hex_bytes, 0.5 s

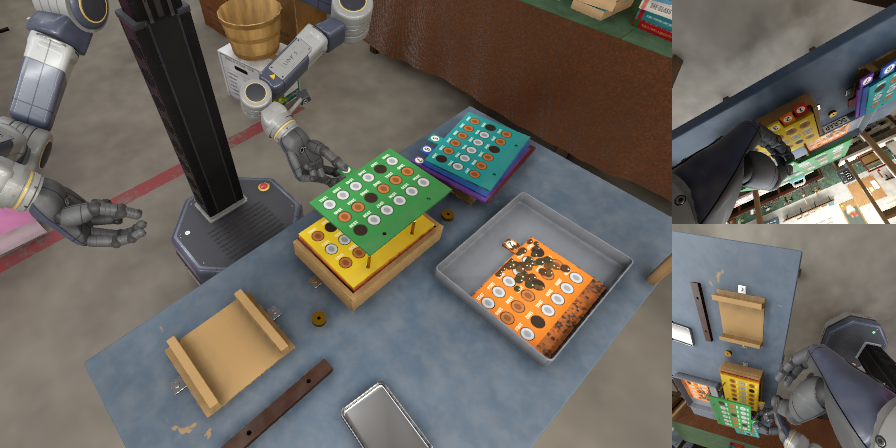R -329 514 414, 96 20 20, -20 98 -4, 19, tips 15 30 124, 24 64 125, 6 64 125, -10 40 66, -22 40 59. L 3 600 614, 78 -18 -60, -9 -98 18, 0, tips 14 -41 124, 24 -54 125, 6 -56 124, -10 -42 56, -22 -41 51. Base. Camera 727, -2 79 62, 100 2 0

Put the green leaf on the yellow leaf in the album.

800800800800800800CCF8008008008008008008008008008008008008008008006B477E7B78037C77E9FFF800800800800800800800800800800800800800800800800800800
